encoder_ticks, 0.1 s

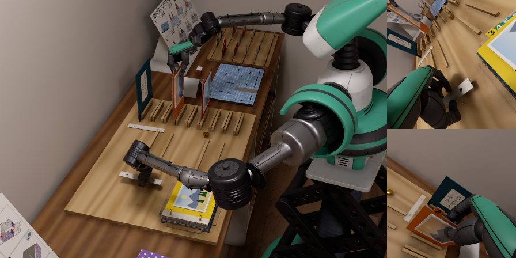R joints 101 29 -86 83 69 -65 46, 627 -32 1015, 0 7 -100, 97 25 2, 0, tips 15 38 124, 24 54 126, 6 54 125, -10 42 56, -22 42 51. L joints 75 73 -81 87 118 -53 -80, 519 345 843, 19 5 -98, -25 97 1, 9, tips 17 -30 107, 18 -63 108, 6 -44 65, -10 -42 58, -22 -41 53. Torso joints 240. Base. Camera -207 1284 1923, 40 -69 -60, -86 -51 0
3194,2376,1066,2997,2832,1310,2572,0,15,38,124,24,54,126,6,54,125,-10,42,56,-22,42,51,2897,2877,1124,3040,3387,1442,1142,9,17,-30,107,18,-63,108,6,-44,65,-10,-42,58,-22,-41,53,240,0,0,2048

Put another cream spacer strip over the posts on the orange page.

3194,2339,1081,2990,2870,1337,2626,0,17,51,120,22,48,124,6,48,122,-10,42,57,-21,41,52,2893,2981,1137,3110,3422,1428,1104,5,17,-31,105,18,-59,106,6,-44,65,-10,-42,58,-22,-41,53,239,0,0,2048
